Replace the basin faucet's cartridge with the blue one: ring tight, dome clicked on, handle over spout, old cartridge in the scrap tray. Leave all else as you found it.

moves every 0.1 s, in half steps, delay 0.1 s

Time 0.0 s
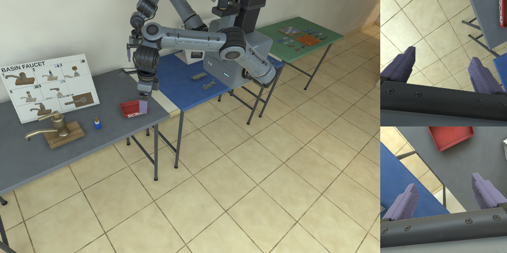C545 R445678547500600492402498479094e473592622 L470658433494600506507494600094e547595454

hold
R500496500 L500496500
R500484500e500484500 L500484500e500484500
R500470500e500468500 L500470500e501468497
R499458498e500458500 L499458498e500458500
R500450500e503456501 L500450500e497456508
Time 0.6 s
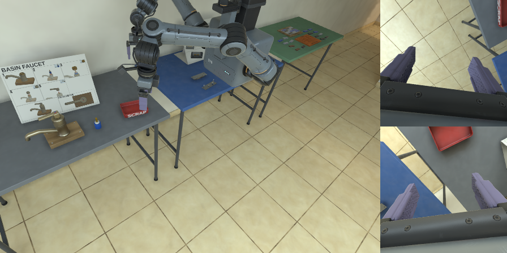C545 R445673547500600492402498479094e473589622 L470653433494600506507494600094e547592454

R500450500e503456501 L501450502e497456508
R500458500e502458499 L500458500e499460503
R500462500e500460500 L499462498e500462500
R500462500e498462501 L500462500e499462498
R500460500e500460500 L500460500e500460500
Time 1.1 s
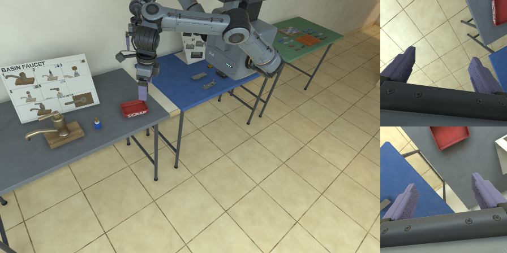C545 R445660547500600492402498479094e474577622 L470641433494600506507494600094e547580455

R500460500e500460500 L500460500e500460500
R500460500e500460500 L500460500e500460500
R500462500e500460500 L500462500e500460500
R500468500e498462501 L500468500e500462496
R500480500e494472501 L500480500e502470490
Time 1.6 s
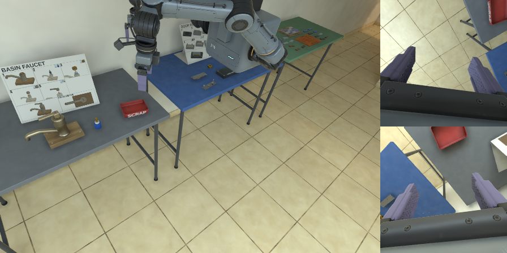C545 R445650547500600492402498479094e474566622 L470630433494600506507494600094e547569455

hold
hold
hold
hold
hold
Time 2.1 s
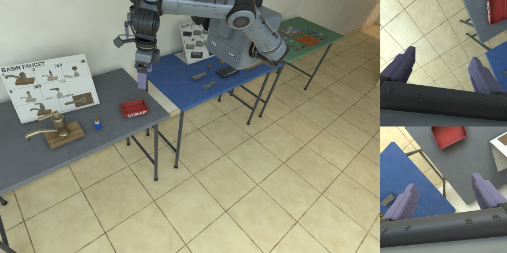C545 R445648547500600492402498479094e473563622 L470628433494600506507494600094e547565453

B500500501
B501500507
B502499515
B503498524
B504498533
B505498542
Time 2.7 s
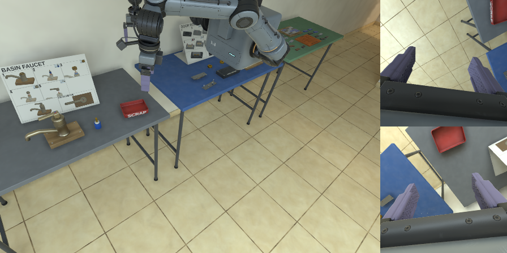C545 R444648542500600492403498475094e469562617 L474628429494600506503494600094e550565452

B506498549
B507497556
B507497562
B508497567
B509496572
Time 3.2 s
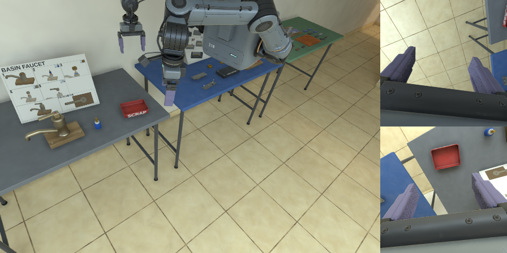C545 R443648515502600492410498456094e453562594 L495628410493600505483494598094e565565448

B509496576
B509496578
B510496580
B510496580
B510497580
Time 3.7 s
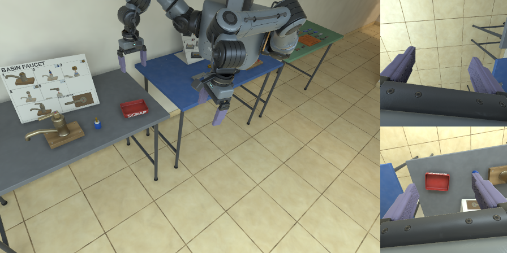C545 R452648476504600493427498432094e438562555 L531628391492600503456494589094e588565448

B509497578
B509496576
B509496572
B508497568
B507497563
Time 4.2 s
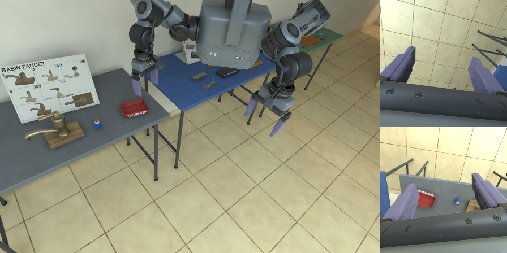C545 R471648441506600495450498413094e436562512 L573628383491600500431494573094e610565454

B507497556
B506497549
B505498541
B504498533
B503499525
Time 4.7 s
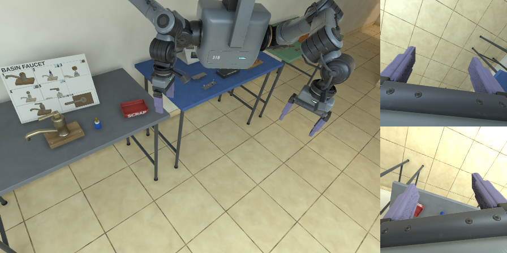C545 R491648421507600496469498405094e441562483 L602628385491600498418494557094e624565462

B502499517
hold
hold
hold
hold
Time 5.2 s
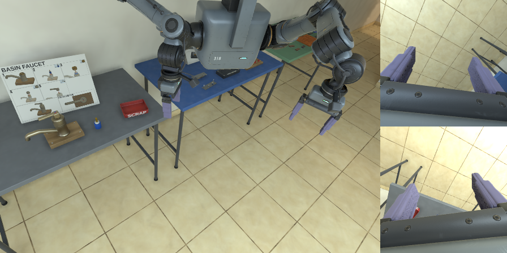C545 R497648417507600496474498403094e444562476 L610628386492600498415494552094e627565465

hold
hold
R496500497500502500500
R492502493499506498500
R486504490499510498500e497500506
R477506487497514499500e498496510
